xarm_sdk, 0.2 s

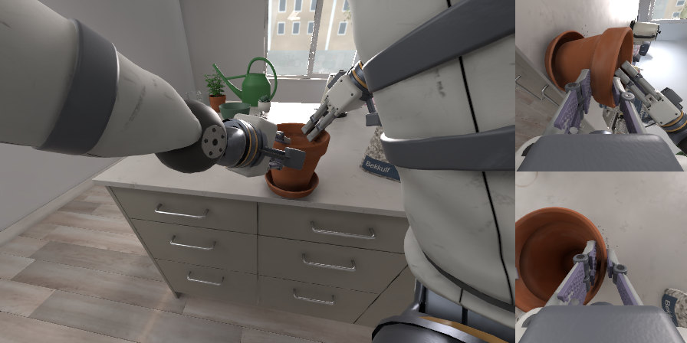R 354 -430 1053, 58 2 -82, 0 -100 -3, 15. L 326 -288 1048, 30 -84 -44, 17 -41 90, 31. Camera 92 -53 1215, 67 -49 -56, -59 -80 0
right.set_servo_cartesian([354.2, -430.0, 1053.0, -177.9, -35.1, -1.5])
right.set_gripper_position(106)
left.set_servo_cartesian([326.2, -288.4, 1048.2, 116.2, 1.1, 20.3])
left.set_gripper_position(221)

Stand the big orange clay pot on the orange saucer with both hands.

right.set_servo_cartesian([353.4, -429.3, 1046.1, -178.8, -34.7, -0.8])
right.set_gripper_position(0)
left.set_servo_cartesian([325.9, -289.4, 1045.4, 115.3, 0.6, 20.2])
left.set_gripper_position(0)
